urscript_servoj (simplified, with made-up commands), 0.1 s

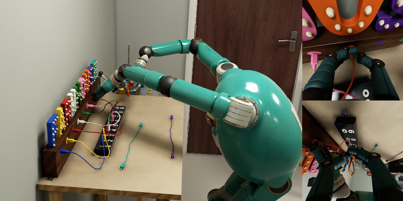R joints 106 91 -78 97 135 -51 -162, 576 -232 970, 28 66 -69, -95 13 -27, 0, tips 0 -8 145, 12 -4 141, -12 12 146. L joints 130 2 -102 26 -91 48 -41, 740 -183 946, 69 -20 -69, -24 -97 4, 0, tips 0 6 143, 12 4 141, -12 -13 148. Torso joints 384. Base. Camera 307 1719 1744, 7 -92 -39, -100 -9 3
right: servoj([1.8550, 1.5921, -1.3596, 1.6982, 2.3526, -0.8930, -2.8203])
right: rq_move(255)
right: set_thumb([0.000, -0.008, 0.145])
right: set_index([0.012, -0.004, 0.141])
right: set_middle([-0.012, 0.012, 0.146])
left: servoj([2.2709, 0.0308, -1.7770, 0.4483, -1.5838, 0.8366, -0.7114])
left: rq_move(255)
left: set_thumb([0.000, 0.006, 0.143])
left: set_index([0.012, 0.004, 0.141])
left: set_middle([-0.012, -0.013, 0.148])
set_torso([0.384])
set_base([0.000, 0.000, 0.0000])

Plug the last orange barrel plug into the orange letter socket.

right: servoj([1.8545, 1.5862, -1.3602, 1.6902, 2.3533, -0.8952, -2.8222])
right: set_thumb([0.000, 0.015, 0.132])
right: set_index([0.012, -0.014, 0.134])
right: set_middle([-0.012, -0.020, 0.126])
left: servoj([2.2594, 0.0207, -1.7739, 0.4058, -1.5843, 0.8276, -0.7391])
left: set_thumb([0.000, -0.019, 0.127])
left: set_index([0.012, 0.014, 0.135])
left: set_middle([-0.012, 0.017, 0.133])
set_base([0.000, 0.000, 0.0004])
